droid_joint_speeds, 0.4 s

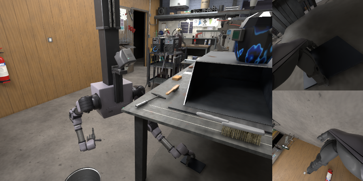R joints -60 5 92 -156 107 -165, -295 -104 145, -84 34 41, -42 6 -91, 96, tips 15 -12 123, 26 105 124, 5 106 125, -16 106 122, -40 102 103. L joints 13 13 53 -29 -68 112, 446 514 11, 13 6 -99, 19 -98 -4, 96, tips 15 18 120, 27 -111 121, 5 -112 121, -17 -112 118, -40 -105 102. Torso joints 13. Base. Camera 1057 -499 1097, -77 53 -35, 57 82 0

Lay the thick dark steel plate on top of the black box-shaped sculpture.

[-0.02, 0.01, -0.01, 0.01, -0.02, -0.01, 0.00, 0.000, 0.000, 0.000, 0.000, 0.000, 0.000, 0.000, 0.000, 0.000, 0.000, 0.000, 0.000, 0.000, 0.000, 0.000, -0.03, -0.01, 0.04, 0.00, -0.01, 0.00, 0.00, -0.001, 0.004, 0.000, 0.000, 0.000, 0.000, 0.000, 0.000, 0.000, 0.000, 0.000, 0.000, 0.000, 0.000, 0.000, 0.000, 0.010, -0.115, 0.176]
